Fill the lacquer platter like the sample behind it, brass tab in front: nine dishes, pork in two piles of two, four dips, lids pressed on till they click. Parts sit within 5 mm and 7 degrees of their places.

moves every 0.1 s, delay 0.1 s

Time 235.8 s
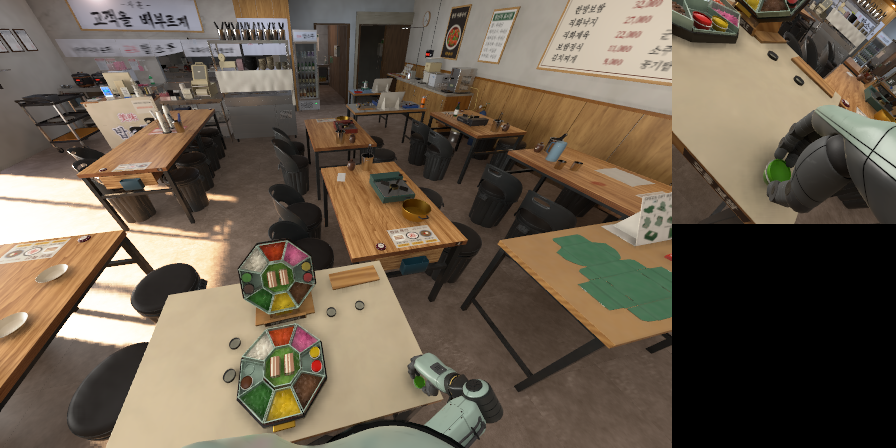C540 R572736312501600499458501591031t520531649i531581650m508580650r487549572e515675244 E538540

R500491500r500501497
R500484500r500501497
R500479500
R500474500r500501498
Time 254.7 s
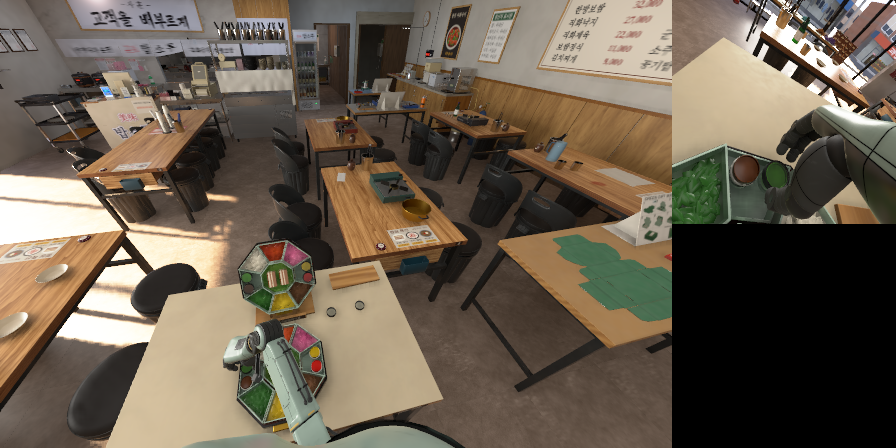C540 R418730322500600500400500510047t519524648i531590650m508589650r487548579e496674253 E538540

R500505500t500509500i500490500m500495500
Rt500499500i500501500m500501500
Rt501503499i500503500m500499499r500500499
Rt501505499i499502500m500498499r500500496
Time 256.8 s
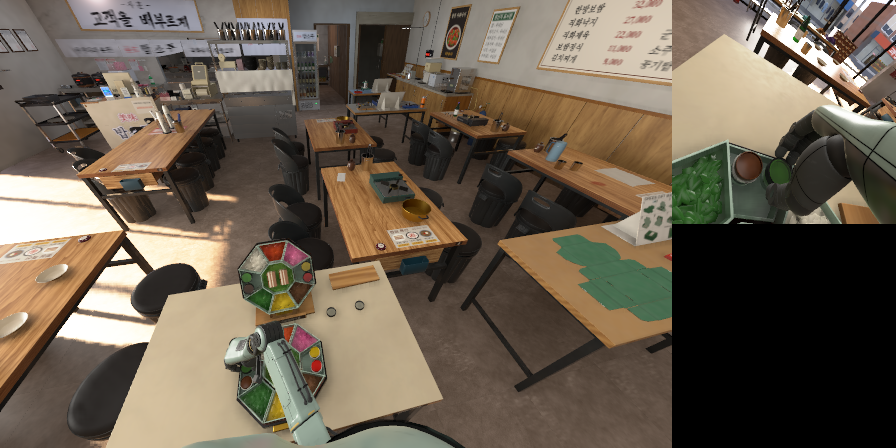C540 R417732322500600500401500510040t520527649i531584650m508585650r487550570e496674253 E538540

Rt500499500i500502500m500502500
Rt500497500i500504500m500504500
Rt500495500i500505500m500505500r500499503
Rt500496500r500499506
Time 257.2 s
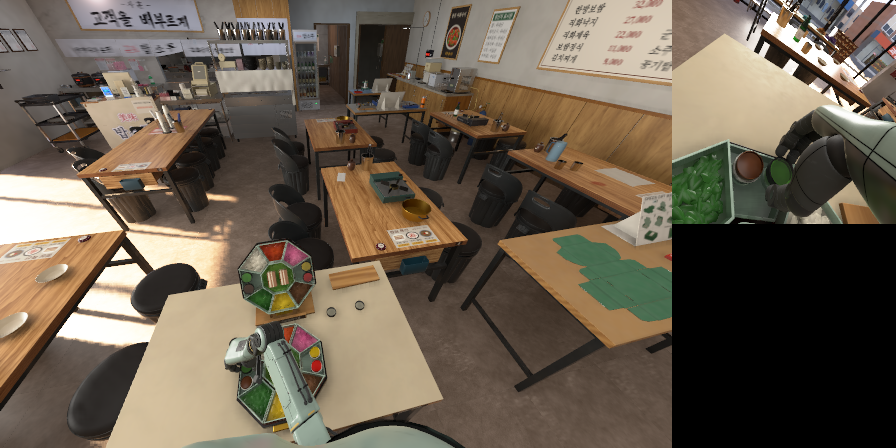C540 R417732322500600500401500510046t520524649i531588650m508589650r487550570e496674253 E538540

Rr500499507
Rr500499506
Rr500499504
hold
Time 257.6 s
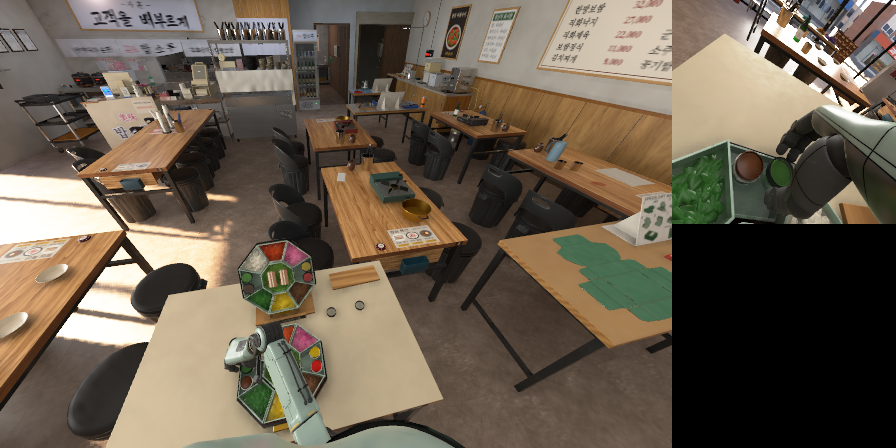C540 R417732322500600500401500510050t520522649i531590650m508591650r487548579e496674253 E538540

hold
R500495500r500500501
R500490500
R500484500
R499481501t500498500i500502500m500502500
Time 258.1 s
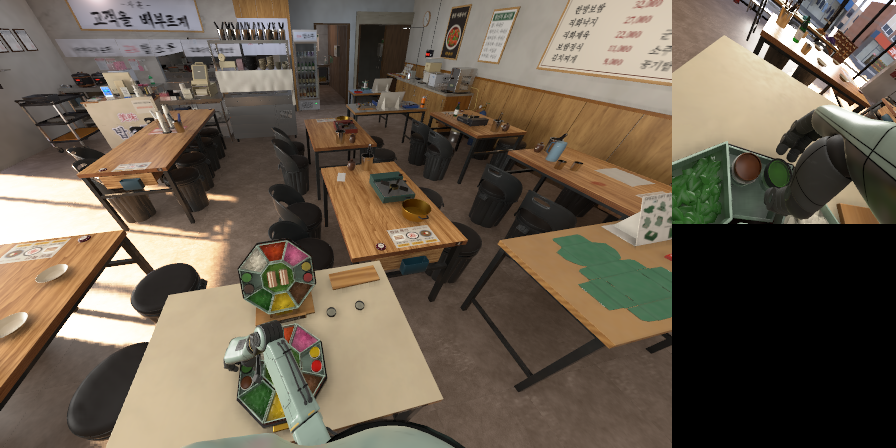C540 R417729322500600500400500510050t520522649i531591650m508591650r487548580e496674253 E538540

R493483507500498500500t500496500i500504500m500504500
R486488514500495500500
R479491523500492500500
R473494530500490500500
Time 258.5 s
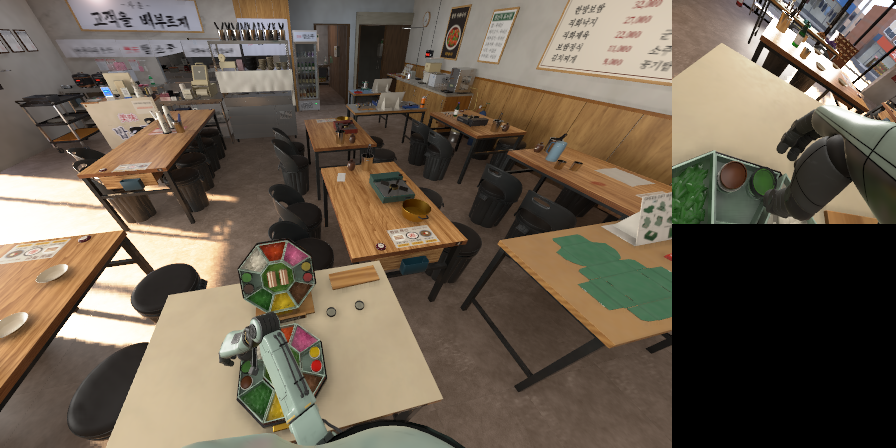C540 R412722328500600500400500503058t520518649i531594650m508594650r487548580e490672261 E538540

R471497532500489500500
R470499532500489500500
R474500528500491500500
R479501523500493500500
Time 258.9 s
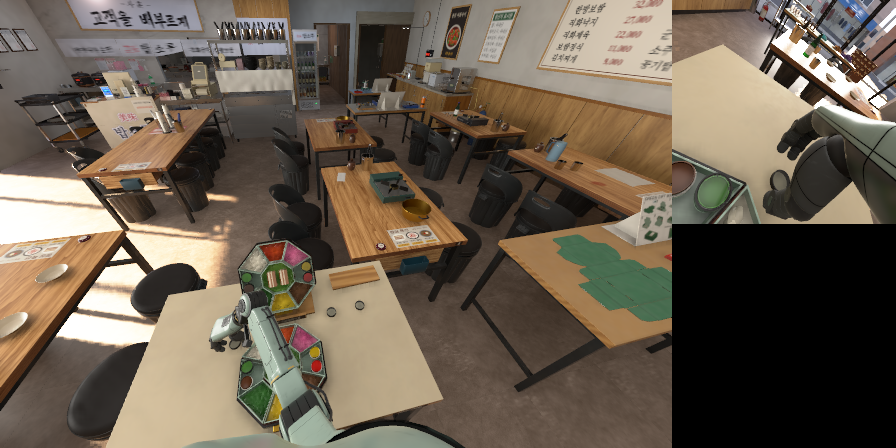C540 R399722341501600499401501487058t520518649i531594650m508595650r487548580e477662280 E538540

R486501516500495501500
R491500510501496501500
R496500505
hold
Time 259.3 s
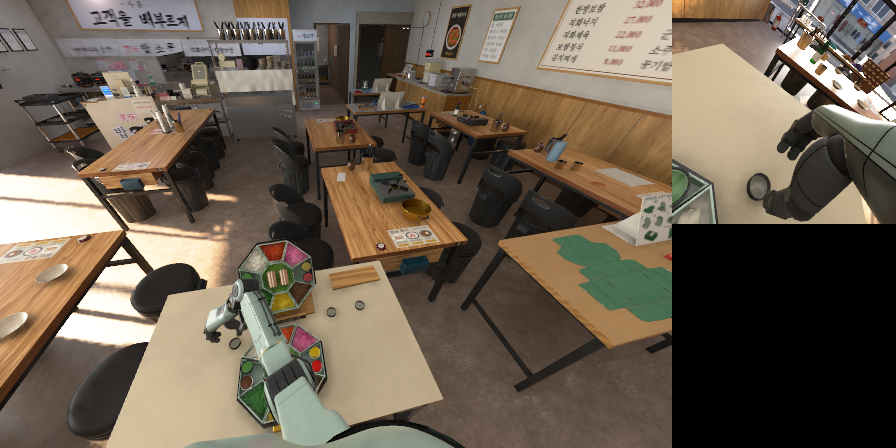C540 R395722346501600500402500481058t520518649i531594650m508595650r487548580e472656287 E538540

hold
hold
R502508500
R504516499
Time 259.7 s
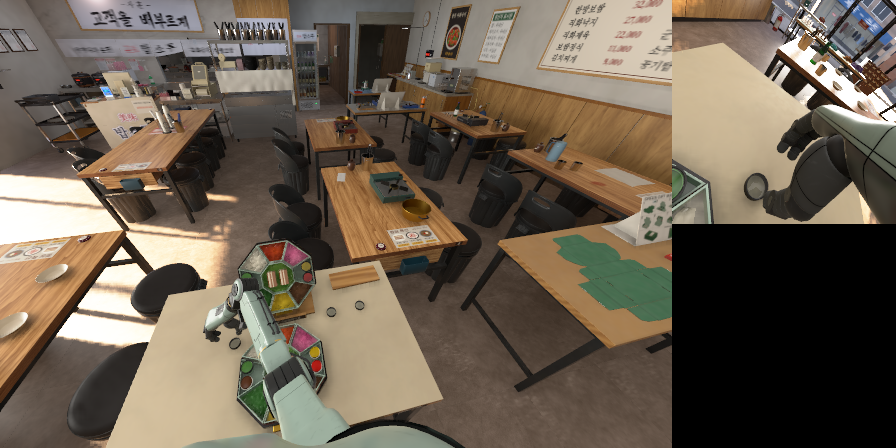C540 R394722347500600500402500481058t520518649i531594650m508595650r487548580e472656287 E538540

R504522499
R502524500
R500524500
R500523500t500503500i500498500m500498500
